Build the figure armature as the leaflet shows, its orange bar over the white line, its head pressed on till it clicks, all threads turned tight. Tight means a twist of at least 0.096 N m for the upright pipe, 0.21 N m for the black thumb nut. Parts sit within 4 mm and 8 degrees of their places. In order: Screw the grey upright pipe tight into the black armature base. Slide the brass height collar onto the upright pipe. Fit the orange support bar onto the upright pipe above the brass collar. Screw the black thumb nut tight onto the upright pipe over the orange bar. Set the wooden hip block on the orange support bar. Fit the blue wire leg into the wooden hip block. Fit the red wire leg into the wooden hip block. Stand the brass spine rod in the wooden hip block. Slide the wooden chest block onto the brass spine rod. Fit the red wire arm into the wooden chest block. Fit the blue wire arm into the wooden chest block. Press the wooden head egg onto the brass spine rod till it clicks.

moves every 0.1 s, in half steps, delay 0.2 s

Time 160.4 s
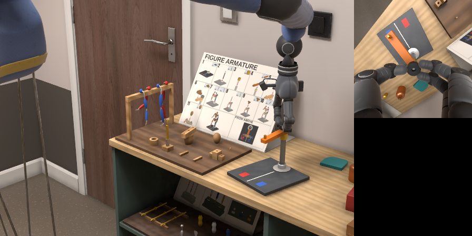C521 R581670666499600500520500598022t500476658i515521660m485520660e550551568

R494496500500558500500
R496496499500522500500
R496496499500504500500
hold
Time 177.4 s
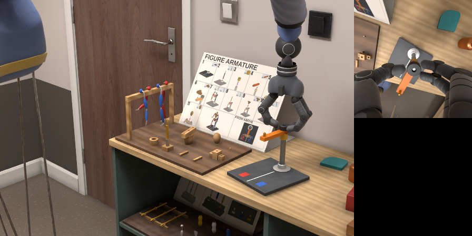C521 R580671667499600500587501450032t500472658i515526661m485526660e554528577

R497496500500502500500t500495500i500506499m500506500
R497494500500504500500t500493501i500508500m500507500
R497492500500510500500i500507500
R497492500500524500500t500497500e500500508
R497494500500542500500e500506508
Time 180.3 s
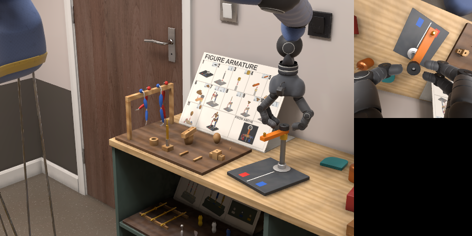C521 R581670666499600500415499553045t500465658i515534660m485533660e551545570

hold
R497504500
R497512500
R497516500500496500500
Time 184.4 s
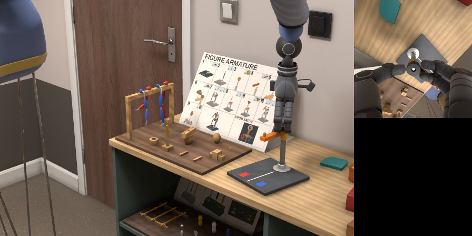C521 R581671667499600500483500401032t500472659i515526660m485526660e553536574

R496496499500396500500e502482516
R497496497500396500500
R496494499500398500500
R496496499500420500500
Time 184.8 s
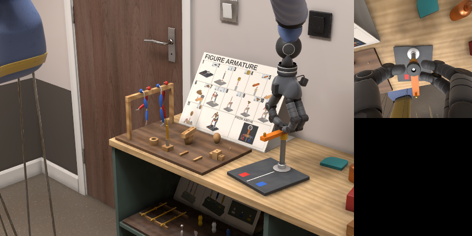C521 R581671667499600500556500417032t500472659i515526660m485527660e553531576

R496496499500458500500
hold
hold
hold
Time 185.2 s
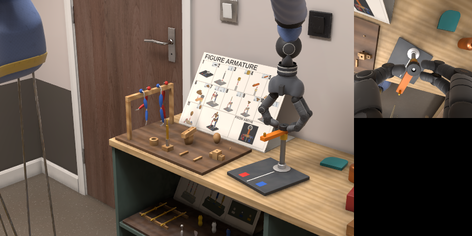C521 R581671667499600500587501451032t500472659i515526660m485527660e554528577

Rt500506500i500495500m500495500
R497498500501506499500
R497498500501528499500i500495500m500495500e500506506
R497496500500554500500t500498500i500495500m500495500
R499496501500578500500i500500499m500495500
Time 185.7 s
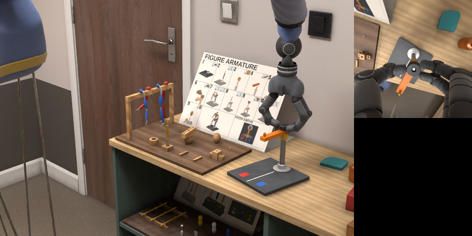C521 R581671667499600500586501449025t500476659i515523660m485523660e554528577

R497498500500594500500t500499499i500499499m500499499
R496496499500600500500t500505498i500497498m500497498
R497496500500602500500t500509496i500493497m500494496
R499496499500604500500t500511495i500491496m500491496e497522497
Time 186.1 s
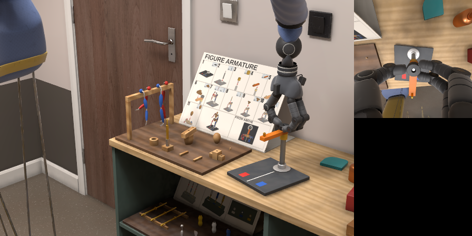C521 R581671667499600500550500413024t500475659i515521660m485521661e553531576

R499496499500604500500t500509495
R497496500500602500500t500510495i500490496m500491496
R497496500500602500500
R499496499500602500500
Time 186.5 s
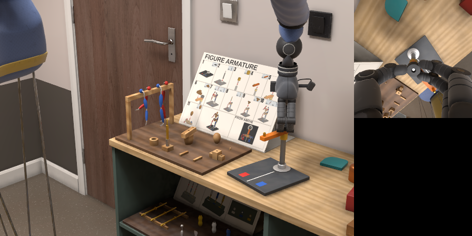C521 R581671667499600500478500402021t500477658i515521660m485520660e553535574

R499496499501602499500e497518494
R499496499501602499500
R496496499500602500500
R496496499500602500500
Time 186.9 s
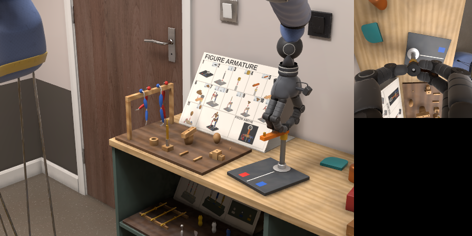C521 R581671667499600500418499443021t500477658i515521660m485520660e552540572

R497496500500590500500
R499494499501554499500
R497494500500520497500
Rt500509496
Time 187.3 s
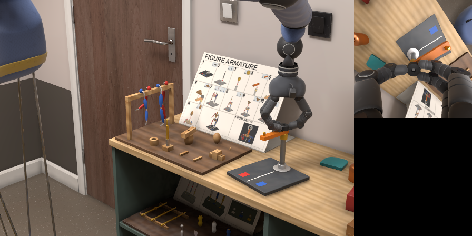C521 R581671667499600500401499516021t500477658i515521660m485520660e551544570

R497496500t500508496i500491496m500492496
R497496500500504500500
R499496499500520500500t500506497i500492497m500494497e500498506
R499496499500536500500
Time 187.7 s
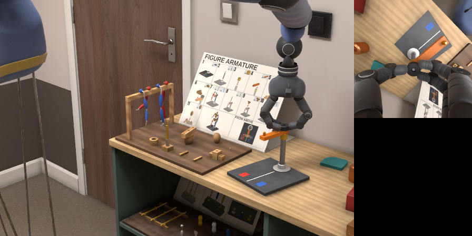C521 R581671667499600500402499519021t500477658i515521660m485520660e551544570

R496496499499544499500
R496496499500546497500t500507497i500492496m500493497
R497496497501544499500m500494497
R497496497500544500500t500507497
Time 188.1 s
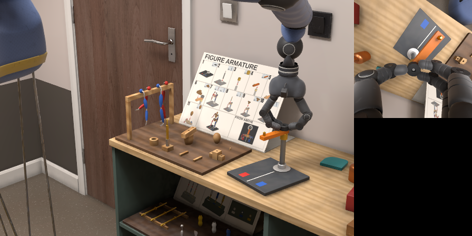C521 R581671667499600500408499540021t500477658i515521660m485520660e551544571

R497496497500544500500
R497496500500540500500
R497494500499524499500
Rt500508497i500491496m500493497
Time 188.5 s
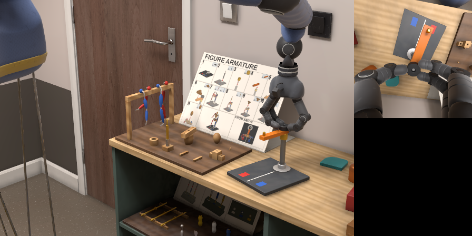C521 R581671666499600500426499567021t500477658i515521660m485520660e551546570

Rt500509496m500492496
Rt500510495i500490495m500491496
hold
hold
hold
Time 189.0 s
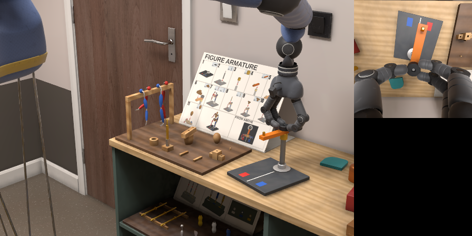C521 R581671666499600500433500574021t500477658i515521660m485520660e551547570

R499494499
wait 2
R497494497501516499500
R497494497501530499500
R497494497500538500500
R497494500500536500500
R497494500499524499500
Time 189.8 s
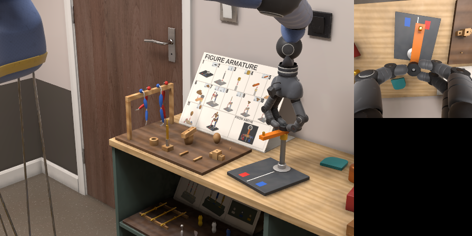C521 R581671666500600500441500581021t500477658i515521660m485520660e551547569

hold
hold
Rt500507497i500492496m500493497
Rt500502499i500497499m500498499
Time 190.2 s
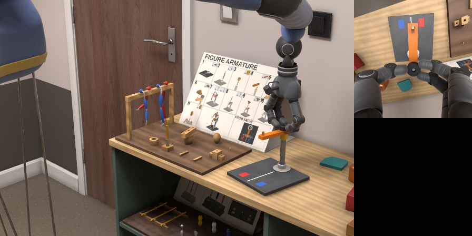C521 R581671666500600500455500589021t500477658i515521660m485520660e550548569

R499494499500502500500t500499500i500501500m500501500
Rt500498500i500502500m500502500
Rt500496500i500504500m500503500
Rt500495500i500504500m500504500
Rt500493500i500509499m500509499
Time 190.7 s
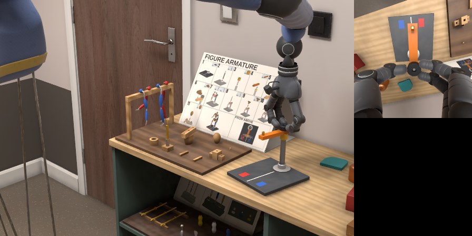C521 R581671666499600500456500590025t500475659i515523661m485522661e551548569

Rt500495500i500507499m500507499
Ri500504499
Ri500501500
hold
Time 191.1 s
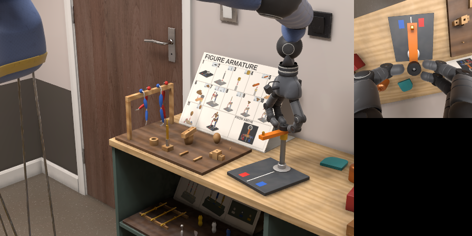C521 R581671666499600500456500590040t500468658i515531660m485530660e551548569

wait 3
R496494499
R496490499
R497484500
R497474500
R497466500e503486503
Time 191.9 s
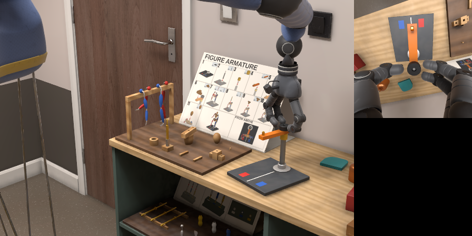C521 R581670666499600500456500590040t500468658i515531660m485531660e551548569

R497466500e503484503
R499472499
R497484497
hold
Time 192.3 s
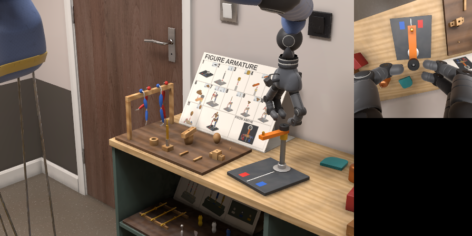C521 R581664666500600500456500590040t500468658i515531660m485531660e551545568

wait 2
R497496500
hold
Rt500493507i500507507m500507507
Rt500477517i500525517m500525517
Rt500454520i500546519m500546519
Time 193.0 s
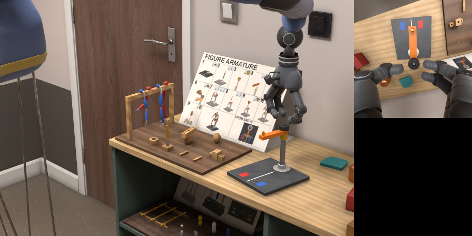C521 R581663666499600500456500590040t500468658i515531660m485531660e551544568

Rt500454512i500550510m500551510
Rt500464502m500535502
Rt500481497i500517498m500517498
hold
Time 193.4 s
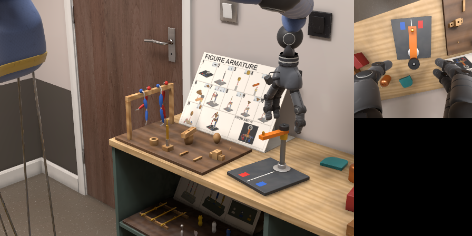C521 R581663666499600500456500590125t500427680i515574680m485574680e551544568

hold
R479482502517520488500t500503499i500495500m500496500
R460466504535540478500t500512500i500488500m500488500
R449456501546552475500i500488500m500488500
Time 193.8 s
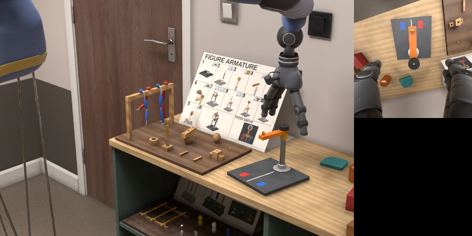C521 R581663666499600500456500590152t500408677i515591678m485591678e551544568

R446456504549552481500t500511500i500489500m500489500
R446466507549552486500t500508500i500489500m500489500
R448474511552552492500t500506500i500489500m500489500
R447484512551552499500t500505500i500489500m500489500
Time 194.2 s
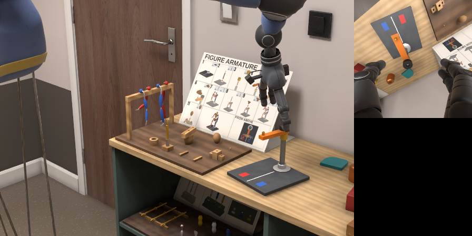C521 R573656668519595523486479597135t500420677i515577678m485578678e548543544

R447488512551554505500t500506500i500489500m500489500
R444492512547554512500t500507500i500489500m500489500e485504458
R441494513543554519500t500508500i500489500m500489500
R442496517539554526500t500508500i500489500m500489500
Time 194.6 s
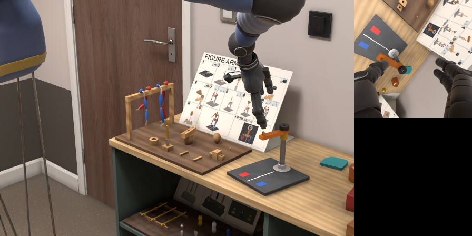C521 R564652671534583543521448583114t500428677i515564678m485564678e543543529

R442504517535554530500t500509500i500489500m500488500
R442510520530554535500t500509500i500488500m500488500
R442516520529552536500t500509500i500495500m500495500
R441526518530552535500t500509500i500495500m500495500
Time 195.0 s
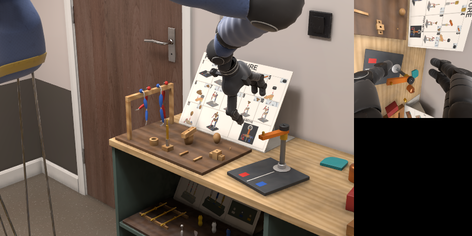C521 R553652674540577550559437551091t500438677i515551678m485551678e542547527

R444538518535552530500t500509500i500497500e493540513
R445552517537548525500t500505500i500499500m500499500
R449562515540544522500t500506499i500493499m500493499
R454570514540538519500i500499500m500499500
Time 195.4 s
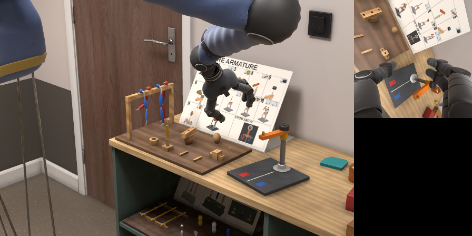C521 R541658678540576552585448509073t500449677i515544678m485544678e541554531

R459574511540536516500i500498499m500498499
R459578511538532515500t500503500i500502500m500502500e468590519
R465582511537528513500e465592525
R473578513531522511500e464586526
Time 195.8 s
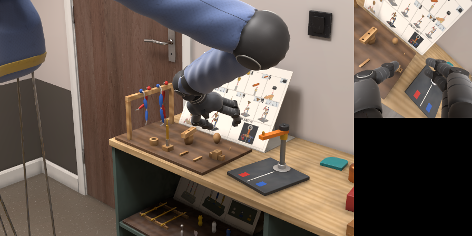C521 R532672682546567558589465471064t500454676i515541678m485541678e537570533

R483566512524516507500e469570523
R492546511514508503500
R497528509
R500512506
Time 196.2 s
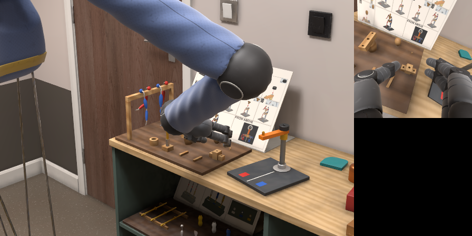C521 R527688685550559564585482450063t500456676i515542678m485542678e530586539

hold
hold
hold
hold
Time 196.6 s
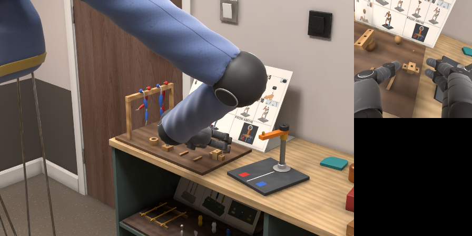C521 R527693686550557565584484449063t500456676i515542678m485542678e529590540

R499498501
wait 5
R496498499
hold
hold
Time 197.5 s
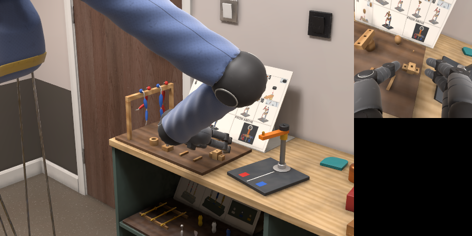C521 R527693686551557565584484449063t500456676i515542678m485542678e529590541

hold
R502514507501508499500
R505530515503512497500
R505534518
R506526514501504499500
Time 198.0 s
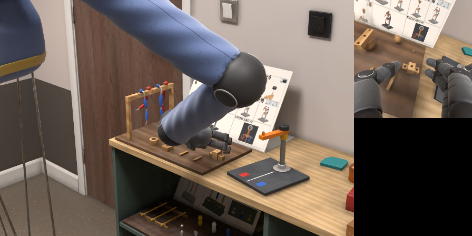C521 R527695687553557563583484446063t500456677i515542678m485542678e527594543

R506516506
R500508503
hold
hold
